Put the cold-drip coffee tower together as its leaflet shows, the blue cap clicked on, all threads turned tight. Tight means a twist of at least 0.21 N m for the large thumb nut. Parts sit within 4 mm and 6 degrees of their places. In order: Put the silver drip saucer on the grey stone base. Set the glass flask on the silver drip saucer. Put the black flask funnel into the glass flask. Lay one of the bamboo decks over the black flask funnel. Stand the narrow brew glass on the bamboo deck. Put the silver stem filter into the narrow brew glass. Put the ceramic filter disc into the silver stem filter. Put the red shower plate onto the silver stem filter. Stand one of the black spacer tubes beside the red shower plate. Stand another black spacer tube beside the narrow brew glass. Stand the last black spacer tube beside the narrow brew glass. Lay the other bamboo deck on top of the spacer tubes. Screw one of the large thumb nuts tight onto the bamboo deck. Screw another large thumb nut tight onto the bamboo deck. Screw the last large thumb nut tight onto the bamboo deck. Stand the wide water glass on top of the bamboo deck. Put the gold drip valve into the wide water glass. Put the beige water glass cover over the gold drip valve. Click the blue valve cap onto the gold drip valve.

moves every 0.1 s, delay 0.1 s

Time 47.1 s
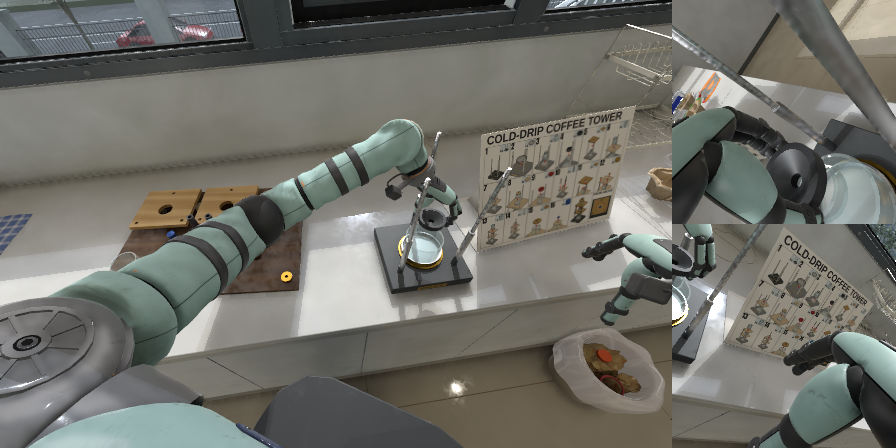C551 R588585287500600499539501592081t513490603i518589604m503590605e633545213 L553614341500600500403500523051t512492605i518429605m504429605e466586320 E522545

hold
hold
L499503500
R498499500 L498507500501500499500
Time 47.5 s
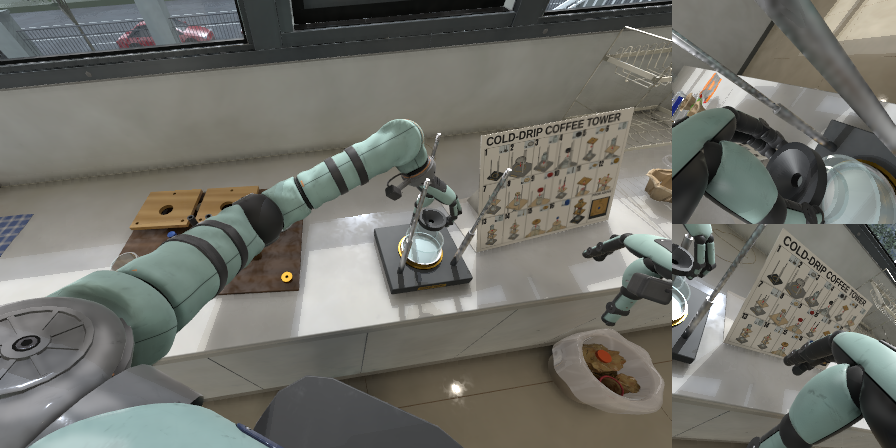C550 R589586287499600500539501592081t513490603i518589604m503590605e633546213 L553614341500600500403500523051t513492604i518429605m504429606e466586321 E522545

L498507500
L498505500
L498504499501500500500
L499504499
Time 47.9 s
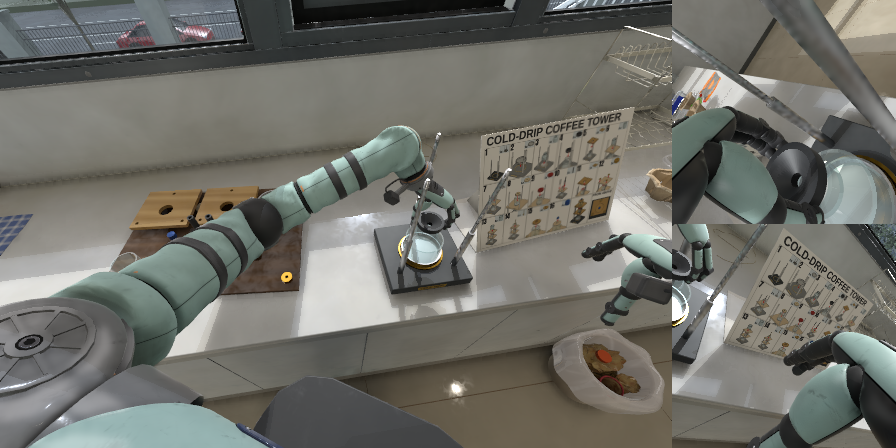C551 R588586287499600499539501592081t513490603i518589604m503590605e633546213 L553617342501600501403500523051t513492604i518429605m504429606e465587320 E522545

L499505499
L499505499
hold
hold
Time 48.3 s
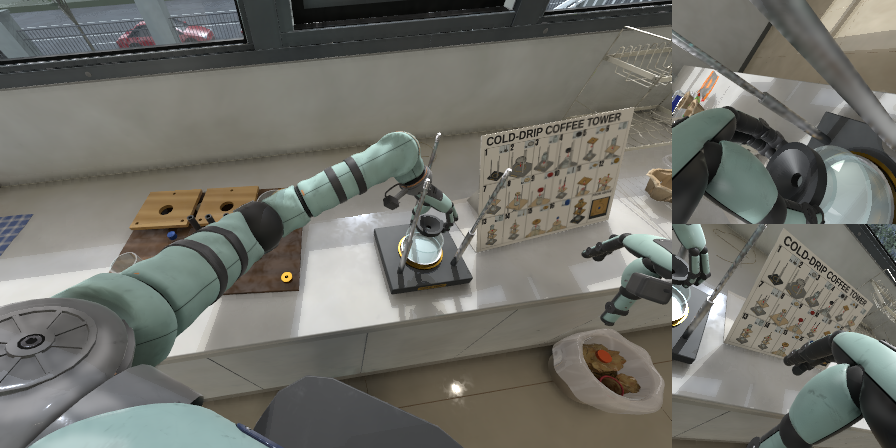C551 R588586287499600499539501592081t513490603i518589604m503590605e633546213 L553620342500600502403500523051t513492604i518429605m504429605e465589319 E522545

Lt502482498i499511499m500507499
Lt501494500i500504500m500503500
Lt500501500i500499500m500499500
Lt500501500i500499500
Lt500501500i500498500m500498500
Lt500502500i500498500m500497500
Lt500506500i500494500m500494500
Lt500508500i500493500m500493500
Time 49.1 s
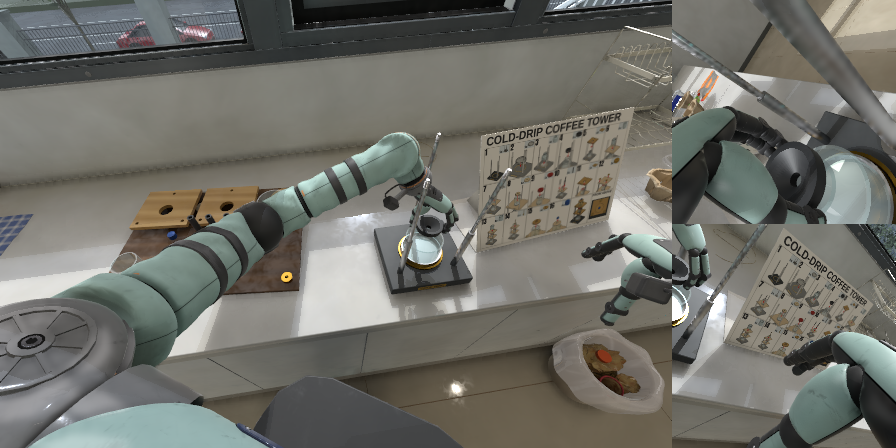C551 R588586287499600499539501592081t513490603i518589604m503590605e633546213 L553620342500600502403500523057t513495604i518426605m504426606e465589319 E522545

Lt500505500i500495500m500496500
hold
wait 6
L498491499t500495500i500504500m500504500
L497484499
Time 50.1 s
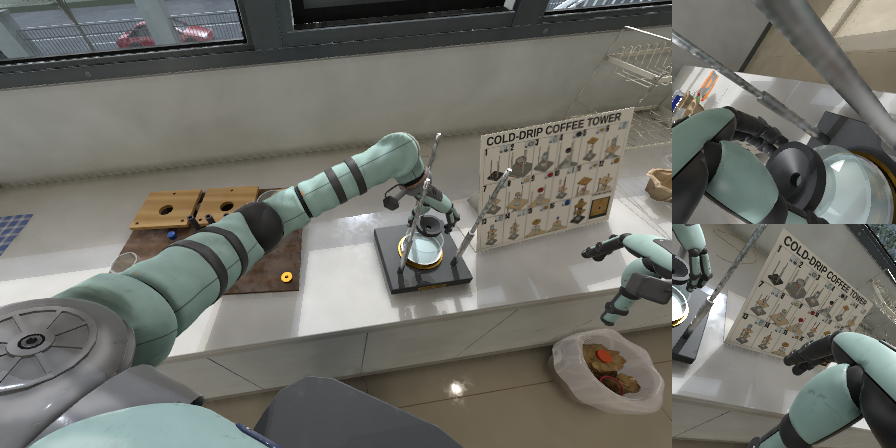C551 R588586287499600499539501592081t513490603i518589604m503590605e633546213 L553620342500600502403500523069t513502604i518420605m504420606e465589319 E522545

L491484502t500495500i500504500m500505500
L483487506t500499500i500501500m500500499
L470487511t500493500i500504500m500502499
L459486515t500498500i500502500m500501500
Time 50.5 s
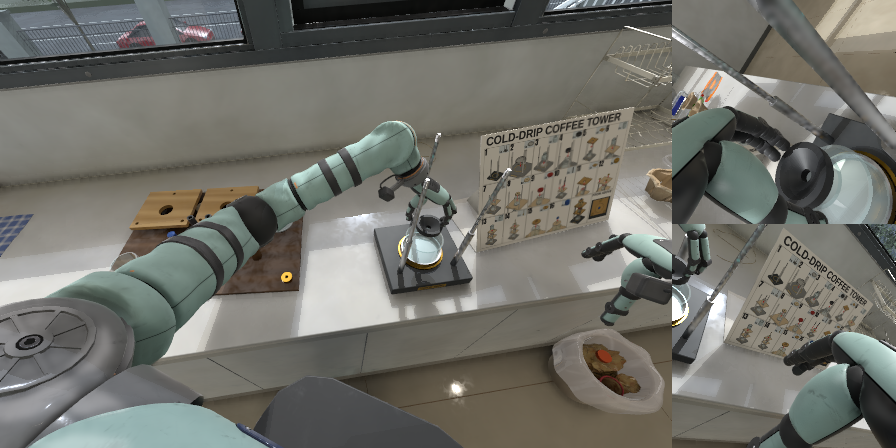C550 R588586287499600500539501592081t513490603i518589604m503590605e633546213 L549614343501600502403500523060t513497604i518424605m504425605e462586321 E522545

L453486517t500493500i500504500m500503500
L450487517499499500500t499501500i500501500m500501500
L449488516499497500500i500499500
L449490515500494500500i500499500
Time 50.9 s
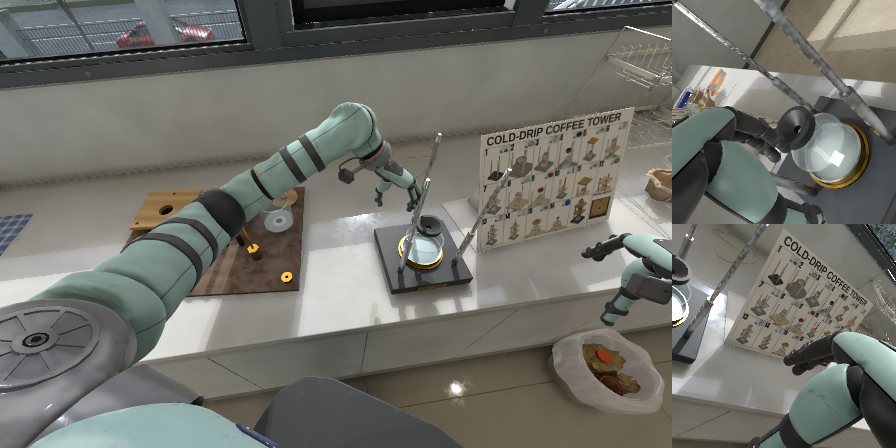C551 R588586287499600499539501592081t513490603i518589604m503590605e633546213 L530609350501600502403501522052t513492605i518428605m504427605e447584323 E522545

L447493513500491501500t500502500e461499493
L446495511499488501500
L446497508499485501500
L447498507499483501500
